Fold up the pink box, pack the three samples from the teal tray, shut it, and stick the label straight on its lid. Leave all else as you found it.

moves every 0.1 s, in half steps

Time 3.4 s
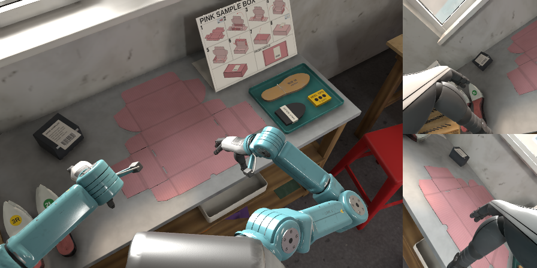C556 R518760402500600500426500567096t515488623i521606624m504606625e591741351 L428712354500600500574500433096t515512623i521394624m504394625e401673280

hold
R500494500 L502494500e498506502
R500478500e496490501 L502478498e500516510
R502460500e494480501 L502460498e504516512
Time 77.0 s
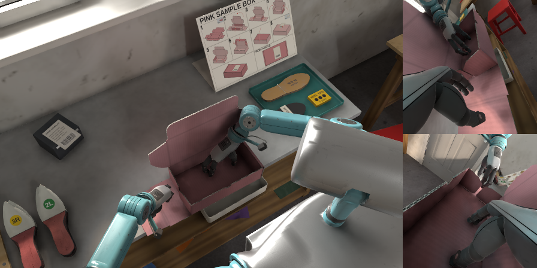C556 R511784410501600493409498458079t516499625i521591628m505595625e599731406 L460780370482598509442497419050t515486625i522421625m504420625e433715281

L502506413509522545500
L513508405513524544500
L517508404515526544500
L514506423514520536500
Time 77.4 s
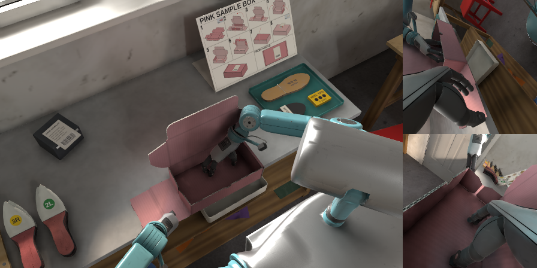C556 R511784410501600493409498458079t516499625i521591628m505595625e599731406 L461781351454586523432483429050t515486625i522421625m504420625e434709265

L506502463507510519500
L501502492
hold
hold
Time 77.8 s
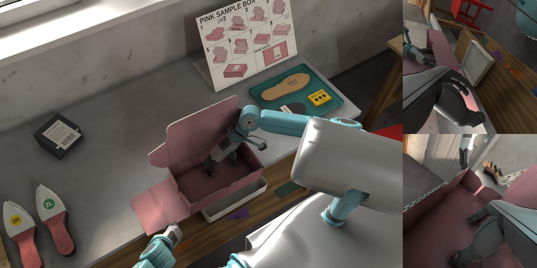C556 R511784410501600493409498458079t516499625i521592628m505595625e599731406 L461781346448581528431479431050t515486625i522421625m504420625e435708261

L501510496506504513500
L504520489512508526500
L508524485513510532500
L506528487513510530500
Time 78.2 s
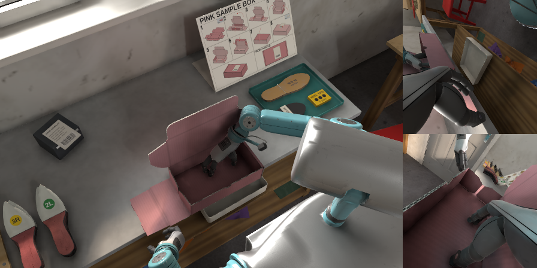C556 R511784410501600494409498458079t516499625i521592628m505595625e599731406 L462783344438570535431473432050t515486625i522421625m504420625e437711259

L500544498510506523500
L492556513506504513500e512540514
L483540533
L477510546
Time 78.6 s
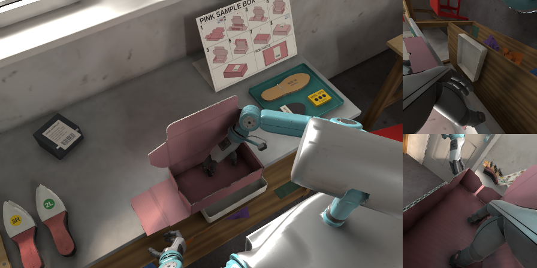C556 R511784410501600494409498458079t516499625i521592628m504595625e599731406 L460792347432561541432469433050t515486625i522421625m504420625e439719261

L479464536500504490500
L482426517503508479500
L487406508505510469500
L495406509504512461500m499500500
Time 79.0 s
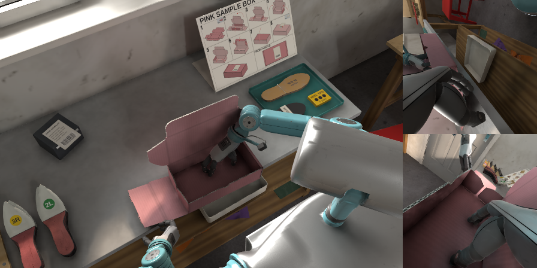C556 R511784410501600494409499459078t515500625i520592628m504594625e599731406 L457780351443568545426479436050t515486625i522421625m505421625e435708260

Rt500509501m500499501 L506420515498510460500
Rt500508501i500504499 L514434524494508462500
Rt500507501 L521442529492506463500m499500500
L528444536488506461500
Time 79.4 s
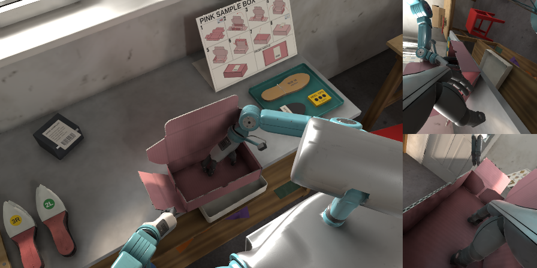C556 R511784410501600494409498459077t515501625i520592628m503594625e599731406 L461766355466583545419498442050t515486625i522421625m505421625e433698259

Rt500508500 L533446543483508460500
Rt501509500i500503499 L545452554481510458500m499499501e484508565
L553460562477510459500
Rt501506500 L552478573476510463500m498498501
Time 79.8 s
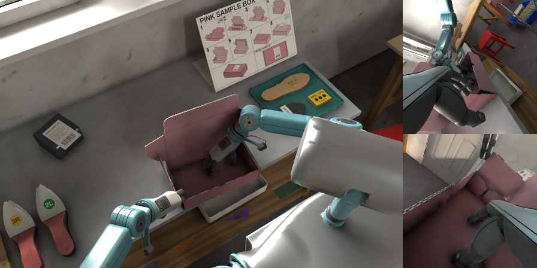C556 R511784410501600494409498459075t514503625i520592628m503594625e599731406 L471757364494594533417514446049t515486625i522421625m504423625e430699272

Rt502502501i501505499m501500500 L545500580473512468500m498497500
Rt502499500i501507498m501501500 L536524583472514474500
Rt503497500 L527544579471514484500m499496500
Rt503497500i500506498m500502500 L515564558476508500500m501500500
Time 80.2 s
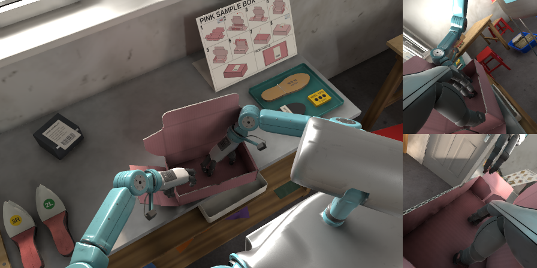C556 R510784410501600494409499458075t512504625i521594628m504594625e599730406 L479761380514598513415518451050t515486625i522421625m503420625e432709297

Rt503496500i500506498 L504574538482504511500
L499552518492500511500
Rt503495500i500506498m500502500 L499522508e502498514
L498504502500500502500t500499499e498492502
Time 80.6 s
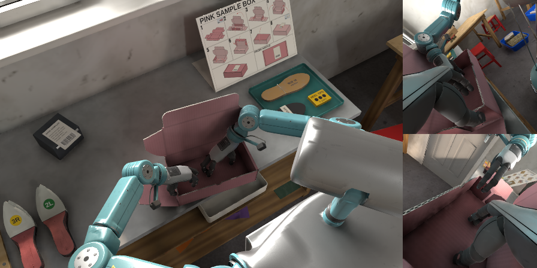C556 R510784410501600494409498458077t512503625i521595627m504594625e598731406 L480772384508600504413509451050t515486625i522421625m504420625e435712306

hold
hold
hold
L495520507495500509500t500495500i500505500m500505500
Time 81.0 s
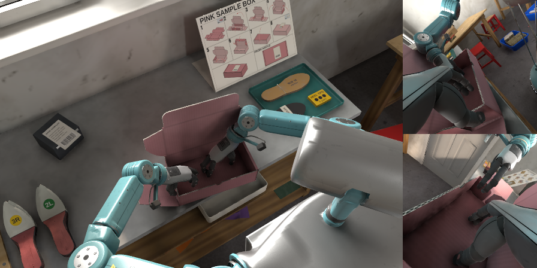C556 R510784409501600494409499458078t511502625i520596627m504595625e598730406 L480772384508600504413509451050t515486624i522421625m504420625e435711306

L492540511490500516500
L494542511490500516500i500505500m500505500
L497534505494498511500t500502500i500505500m500505500
L496524501496500511500i500505500m500505500
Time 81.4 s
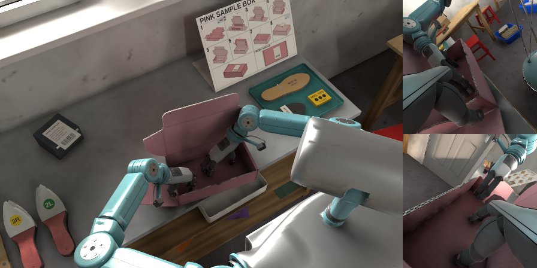C556 R510784409501600494409499458078t511502625i520596627m504595625e598730406 L478780386498600498413498451040t516482624i521427625m504426625e438713311

Rt504496500 L498516498495500509500i500505500m500505500
L498508500495500509500i500505500m500505500
Rt504497500 L498506498495500509500i500505500m500505500
L498504500497500507500i500505500m500505500
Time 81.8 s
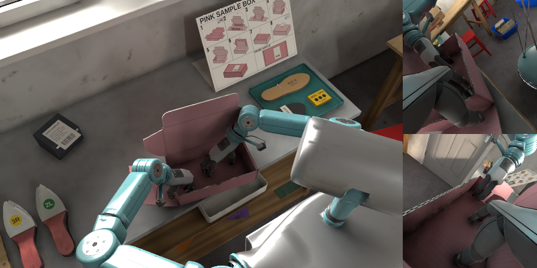C556 R510784409501600494409499458078t511502625i520596627m504595625e598730406 L477782385492600496413491451038t515485624i521432625m504432625e438712313

L498504500497500505500i500505500m500505500
Li500505500m500505500
L500504500i500505500m500505500
Li500505500m500506500
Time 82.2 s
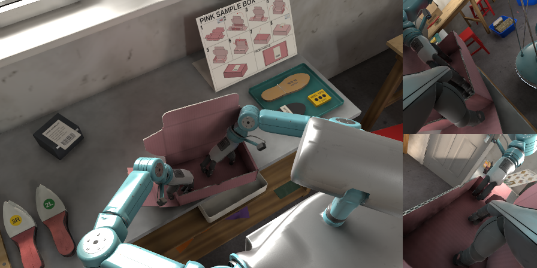C556 R510784409501600494409499458078t511503625i520596627m504595625e598730406 L477782385489599494414488451030t515484624i521439625m504438626e438712314

L500502502i500505500m500506500
Li500505500m500506500
L500500502502500498500i500506500m500506500
L498498500507500491500i500506500m500506500
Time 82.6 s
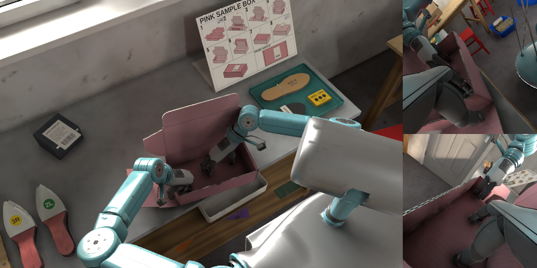C556 R510784409501600494409499458078t511503625i520596627m504595625e598730406 L477782385490599494414488451024t515485624i522445626m504445626e438712314

Rt504496500 L496494499509500482500t500494500i499503499m500502499
L493492497513500478500t501483498i499508496m501504497
L493494497513500478500t502472494i498514493m501507496
L493494497513500478500t502468490i498518491m501510495
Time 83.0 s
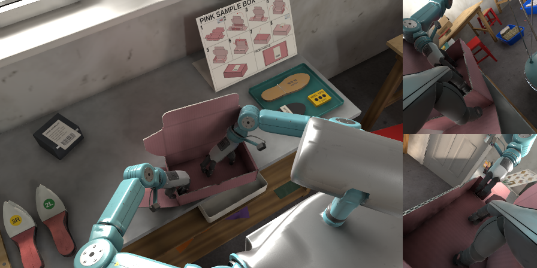C556 R510784409501600494409499458078t511502625i520596627m504595625e598730406 L476781385504600503413505451004t516471623i520454622m504451623e437715308

Rt504497500 L496494499513500478500t499502502i501495503m500497502
L496492501513500478500t500493499i501499500m500500499
Rt503499500i501504499 L496492501513500478500t502482494i499506496m500504497
Rt503500500i501503499 L496498499508500485500t503475490i499513492m500508495
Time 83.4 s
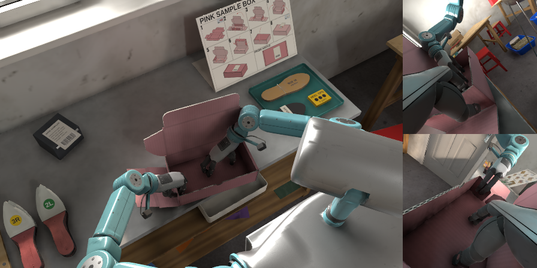C556 R510784409501600494409499458079t512501625i521596627m504595625e598730406 L476780384520597512415523452001t515468623i520454622m505450624e438719303

Li499511494
Rt503499500i500503499 Lt504476491i500514494m501511495
Li499515493m501512495
Rt503498501i500505499 Lt504475490
